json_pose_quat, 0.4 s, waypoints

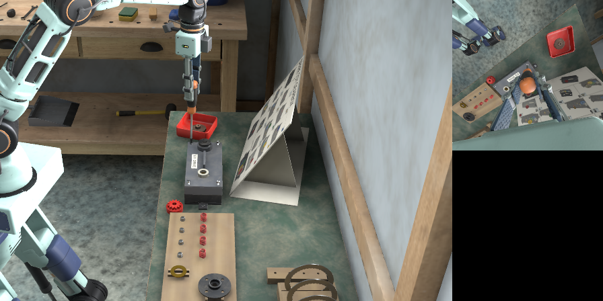R 403 392 246, -1 -1 -100, 12 99 -1, 32. Base. Camera 799 -1054 1051, -16 81 -56, 98 22 3
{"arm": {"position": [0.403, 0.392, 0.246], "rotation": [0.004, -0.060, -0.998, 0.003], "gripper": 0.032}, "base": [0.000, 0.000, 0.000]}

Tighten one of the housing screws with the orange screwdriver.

{"arm": {"position": [0.402, 0.393, 0.246], "rotation": [0.003, 0.039, -0.999, 0.005], "gripper": 0.023}, "base": [0.000, 0.000, 0.001]}
